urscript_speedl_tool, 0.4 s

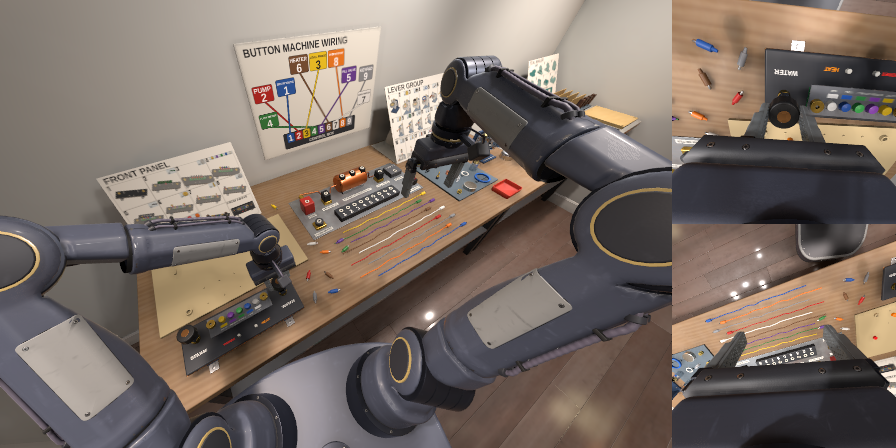R 222 349 423, 0 100 0, -95 0 -31, 110. L -166 599 298, 0 100 0, -85 0 -53, 41. Base. Camera 704, 0 75 66, 100 0 0

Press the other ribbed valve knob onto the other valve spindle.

speedl(in_tool([0.000, 0.000, 0.000, 0.00, 0.00, 0.00]), a=5) # right
rq_move(0) # right
speedl(in_tool([-0.001, 0.000, 0.006, 0.00, 0.00, 0.00]), a=5) # left
rq_move(184) # left
set_base([0.000, 0.000, 0.000])
